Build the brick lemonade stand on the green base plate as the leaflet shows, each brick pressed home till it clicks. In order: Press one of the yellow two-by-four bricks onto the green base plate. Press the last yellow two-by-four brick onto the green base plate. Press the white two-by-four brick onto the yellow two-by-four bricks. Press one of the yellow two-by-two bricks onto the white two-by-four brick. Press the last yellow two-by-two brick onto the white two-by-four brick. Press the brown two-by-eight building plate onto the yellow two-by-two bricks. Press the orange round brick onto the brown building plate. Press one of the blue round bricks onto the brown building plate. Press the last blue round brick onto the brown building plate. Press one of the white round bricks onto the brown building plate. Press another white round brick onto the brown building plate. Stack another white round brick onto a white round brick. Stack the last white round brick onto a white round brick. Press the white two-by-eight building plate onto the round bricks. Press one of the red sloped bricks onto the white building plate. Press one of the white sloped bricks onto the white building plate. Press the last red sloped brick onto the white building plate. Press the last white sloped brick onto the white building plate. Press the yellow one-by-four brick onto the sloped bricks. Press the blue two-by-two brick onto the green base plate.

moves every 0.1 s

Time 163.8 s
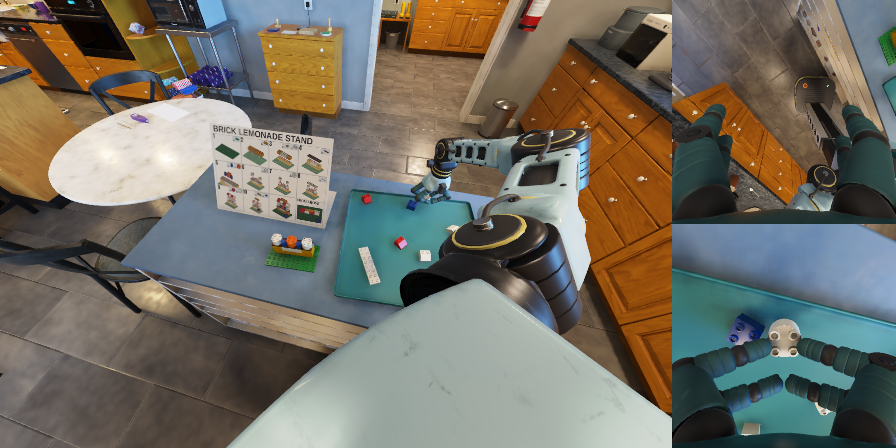C552 R582649392500600500599500511020t519482609i519518609m481509605r481491605e587557326 L383519232500600500575500566112t519566631i519434631m481434631r481566631e415499171 E459552

R434473474500477500500
R427478472500476500500
R424482471499476500500
R423485471499477501500
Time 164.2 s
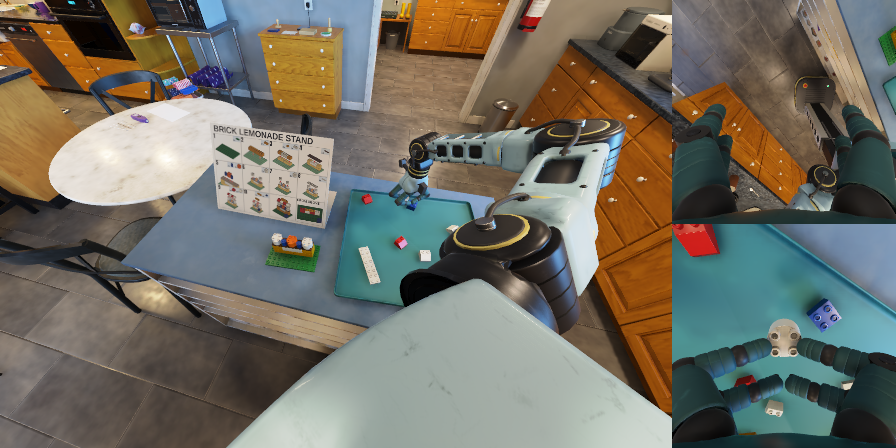C552 R559642384501600501593499537020t519482609i519518609m481509605r481491605e590551323 L383520232500600500575500566112t519566631i519434631m481434631r481566631e415499171 E459552

R422487471499478501500
R422489471499478501500
R422490470499478501500
R422491471500479501500
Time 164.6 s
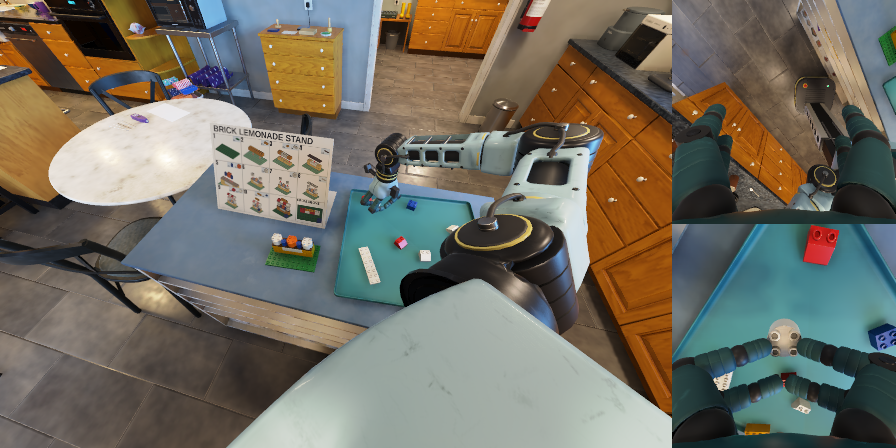C552 R533638375501600500581500559020t519482609i519518609m481509605r481491605e587554326 L383520232500600500575500566112t519566631i519434631m481434631r481566631e415499171 E459552

R423492470500479501500
R422493471500479500500e465524521
R423493470500479500500e459523522
R422494471500478500500
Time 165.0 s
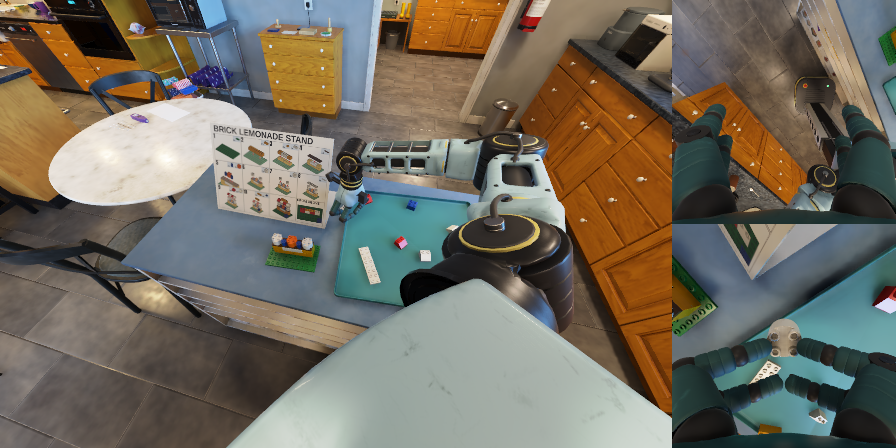C552 R508636365501600500564499576020t519482609i519518609m481509605r481491605e577562333 L383520232500600500575500566112t519566631i519434631m481434631r481566631e415499171 E459552

R423495471500478501500
R423496471500478501500
R423496470500478501500
R425498471500477501500
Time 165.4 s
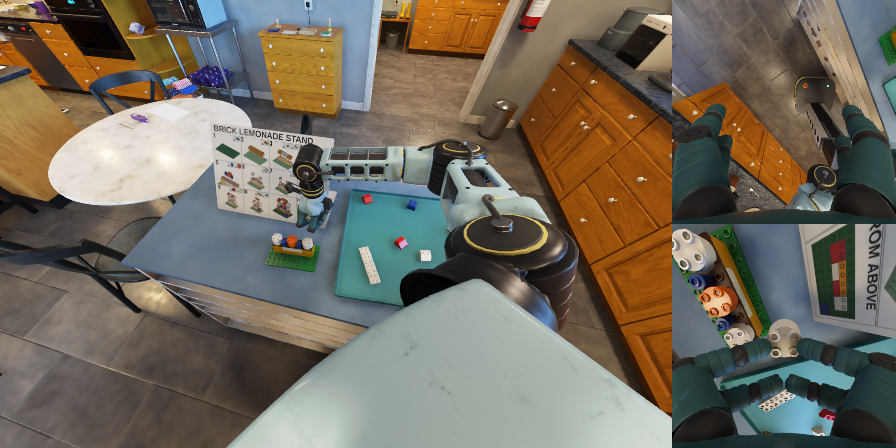C552 R482635356500600500543500590020t519483609i519518609m481509605r481491605e559569339 L384520232500600500575500566112t519566631i519434631m481434631r481566631e415499171 E459552

R428499472500477501500
R438502475500478501500
R451503480500481501500
R467504487501486501500
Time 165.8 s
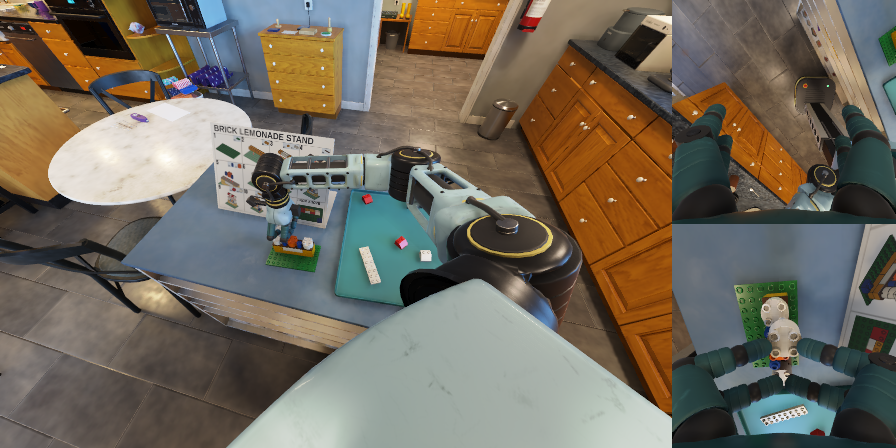C552 R463636349501600500520500598020t519483609i519518609m481509605r481491605e540574340 L384520232500600500575500566112t519566631i519434631m481434631r481566631e416499171 E459552

R483503493
hold
hold
hold
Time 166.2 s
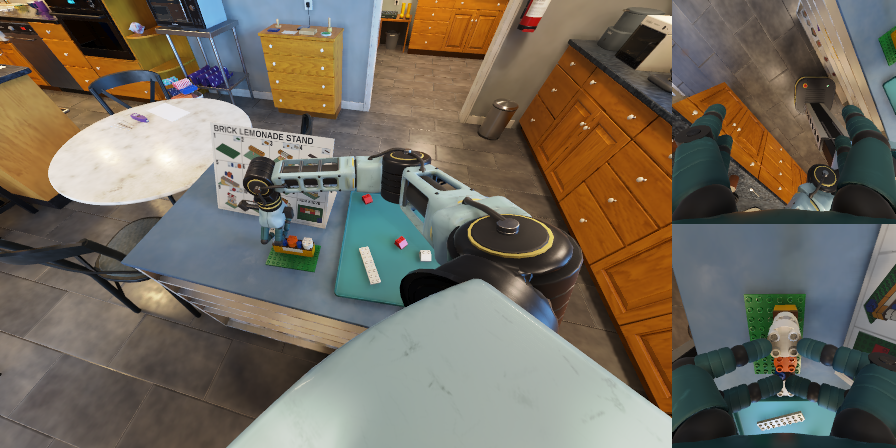C552 R459637348500600500516500599020t519483609i519518609m481509605r481491605e535574339 L384520232500600500575500566112t519566631i519434631m481434631r481566631e415499171 E459552

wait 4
R502500500
hold
hold
hold
R501502500499502499500
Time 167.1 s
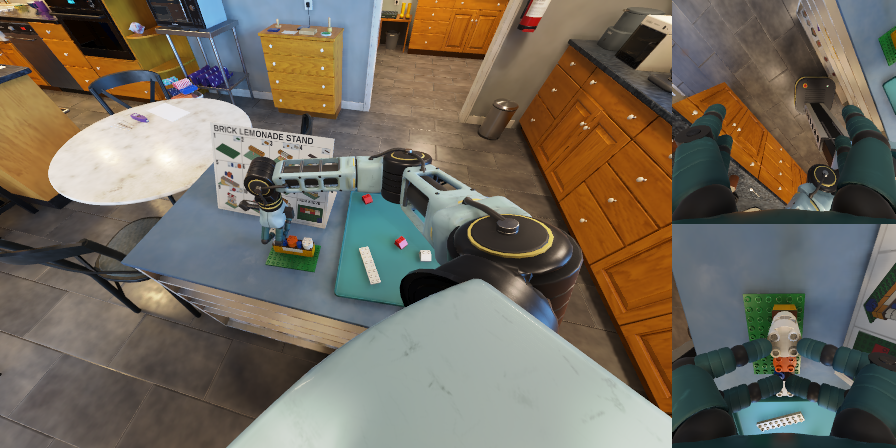C552 R460637348500600500516500599020t519483609i519518609m481509605r481491605e536574339 L384520232500600500575500566112t519566631i519434631m481434631r481566631e415499171 E459552

R501503500499503498500
R501505500499503498500
R501505499500502499500
hold
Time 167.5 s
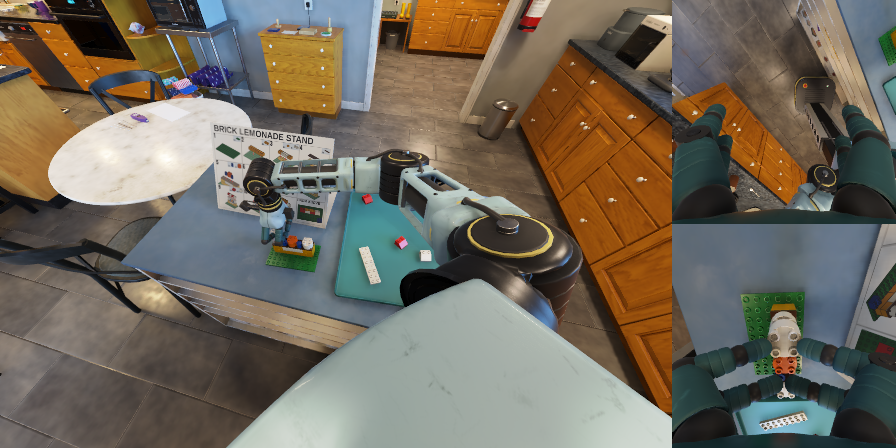C552 R460638348502600499519500598020t519483609i519518609m481509605r481491605e535575339 L384520232500600500575500566112t519566631i519434631m481434631r481566631e416499171 E459552

hold
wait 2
R501500500
R501501500
R501502500
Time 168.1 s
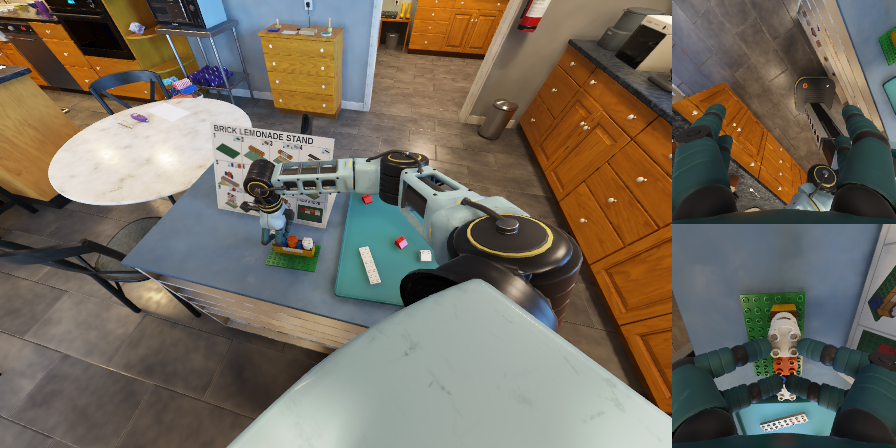C552 R460639348502600500519500598020t519483609i519518609m481509605r481491605e535575339 L384520232500600500575500566112t519566631i519434631m481434631r481566631e416499171 E459552

R501503499
R501505499
R501506499
R501509499
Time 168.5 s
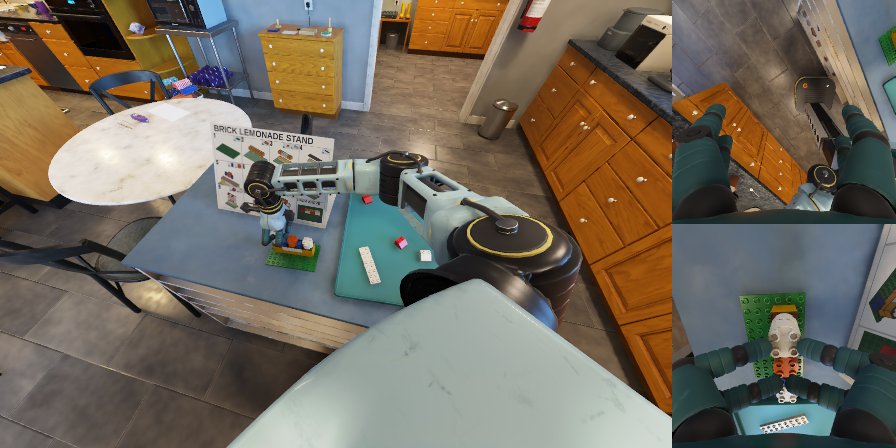C552 R460640348501600500519500598020t519483609i519519609m481509605r481491605e534575339 L384520232500600500575500566112t519566631i519434631m481434631r481566631e415499171 E459552

R501510499
R501510500
hold
R501507500
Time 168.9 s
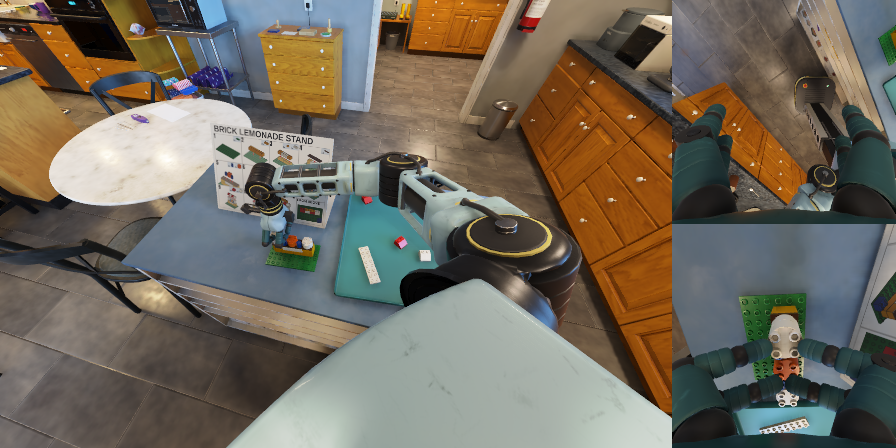C552 R459641349501600500519500598020t519483608i519519608m481509605r481491605e534576339 L383520232500600500575500566112t519566631i519434631m481434631r481566631e415499172 E459552

hold
hold
R501503500t500503499i500495498
R501500500t500500501i500500501
R501498500t500498500i500502500m500502500r500498500
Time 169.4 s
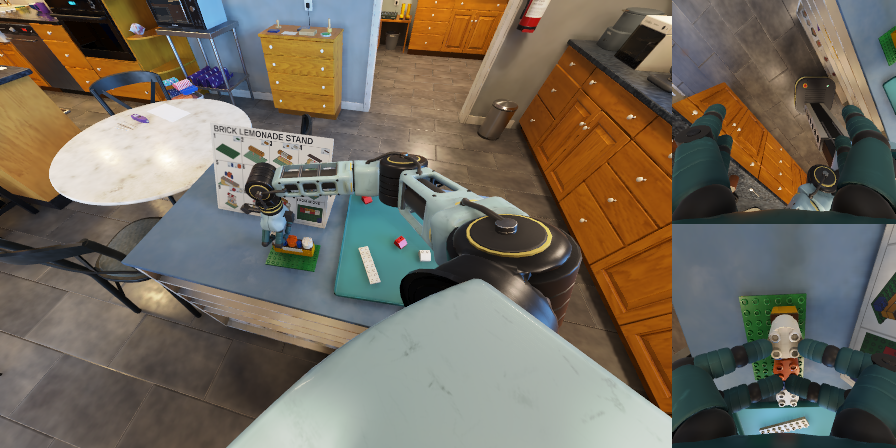C552 R459641349501600500519500598020t519483608i519519608m481509605r481491605e534576339 L383520232500600500575500566112t519566631i519434631m481434631r481566631e415499172 E459552

R501497500t500495500i500504500m500505500r500495500
R501495500t500491501i500508503m500513502r500487502
R501493499i500506502m500514503r500487503
R502488499500500501500t500496501i500503501m500512504r500489504
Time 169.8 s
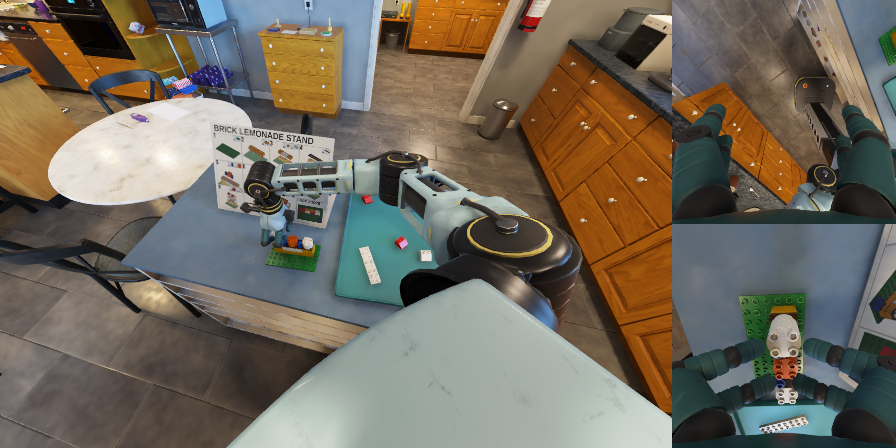C552 R460640348501600500519500598033t519476609i519525610m481518606r481482606e535575339 L384519232500600500575500566112t519566631i519434631m481434631r481566631e416499171 E459552

R502484499t500499501r500493503
R502479499501500501500
R501475500m500502501
R501475500
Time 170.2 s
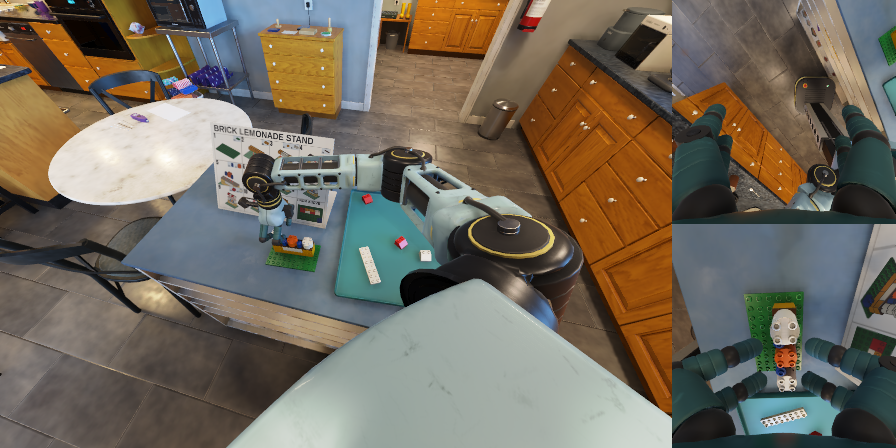C552 R460634348500600500519500598034t519475610i519525609m481524609r481476609e536573340 L384520232500600500575500566112t519566631i519434631m481434631r481566631e415499171 E459552

R501477500
R501485499
hold
hold
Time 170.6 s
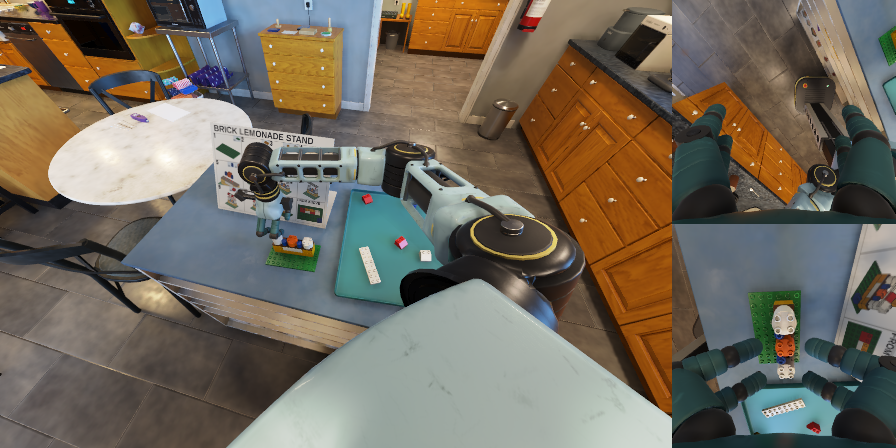C552 R460628348500600501519499598034t519475610i519525609m481525609r481475609e536571340 L384520232500600500575500566112t519566631i519434631m481434631r481566631e415499171 E459552

hold
hold
B502502496
B509508483
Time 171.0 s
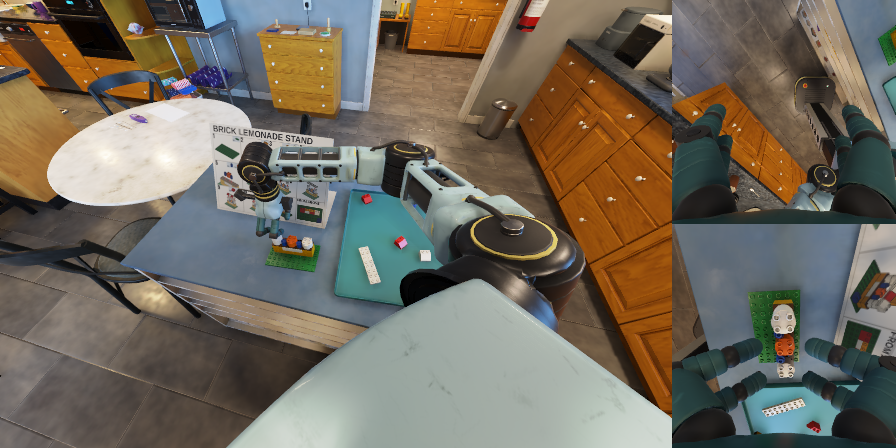C552 R459628348500600501519499598034t519475610i519525609m481525609r481475609e535571341 L384519232500600500575500566112t519566631i519434631m481434631r481566631e416499171 E459552

B518517466
B527525450
B533530439
B536532433
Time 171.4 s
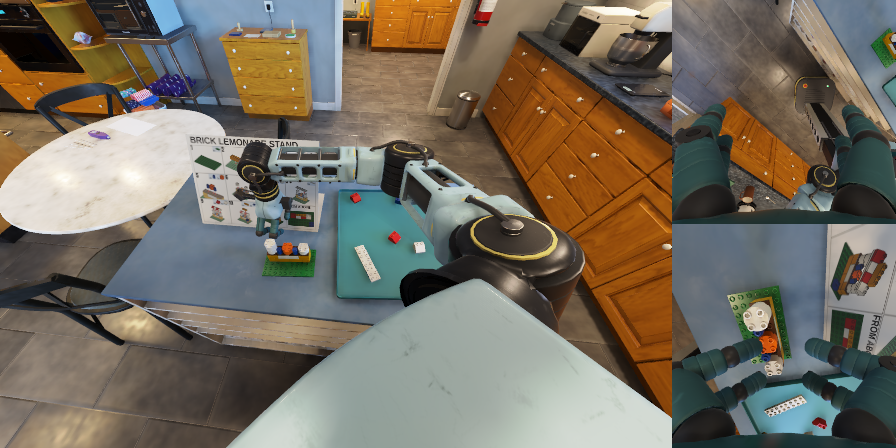C552 R459628349500600501519499598034t519475610i519525609m481525609r481475609e535571341 L383520232500600500575500566112t519566631i519434631m481434631r481566631e419499169 E459552

B536532434
B533529440
B527524451
B518516466
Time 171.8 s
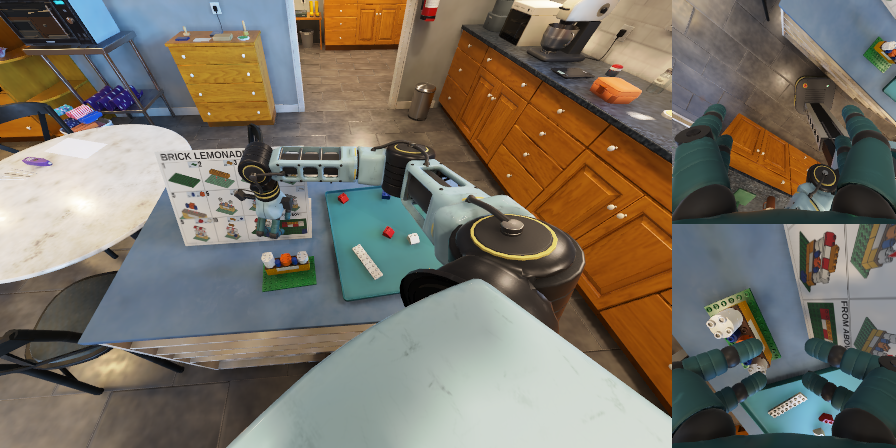C552 R461628348501600500519499598034t519475610i519525609m481525609r481475609e537571340 L384520232501600500575500566112t519566631i519434631m481434631r481566631e419499169 E459552

B508507484
hold
hold
R502499499
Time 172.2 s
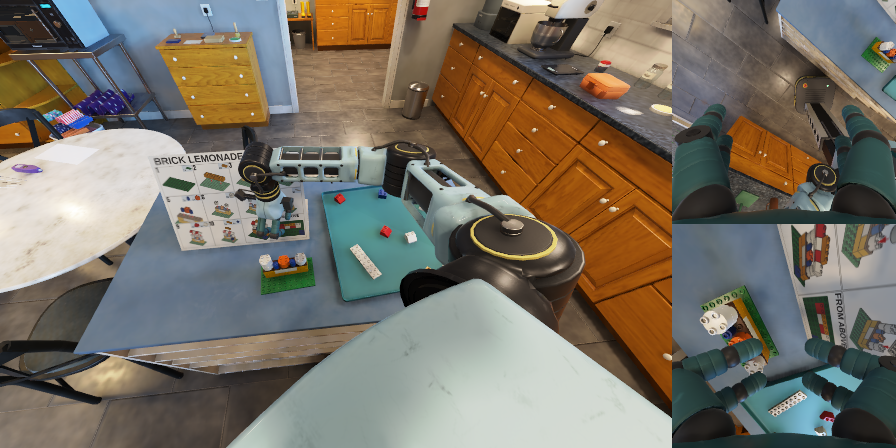C552 R460627348500600501519499598034t519475610i519525609m481525609r481475609e536571341 L384519231500600500575500566112t519566631i519434631m481434631r481566631e415499171 E459552

hold
hold
R508495502500512500500 L499500500
R521488503500524500500
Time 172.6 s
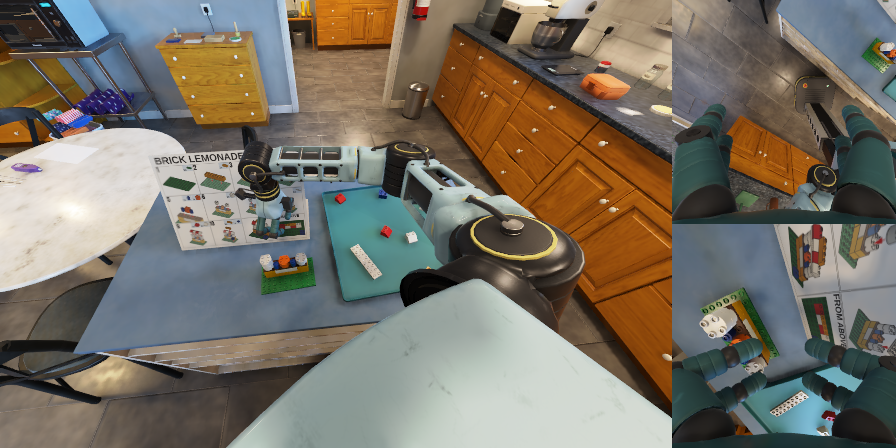C552 R461627348501600500525499597034t519475610i519525609m481525609r481475609e537571340 L384520232501600500575500566112t519566631i519434631m481434631r481566631e416499171 E459552

R534484504500536500500
R542485505500542500500
R546488505500545500500
R549490505499546500500
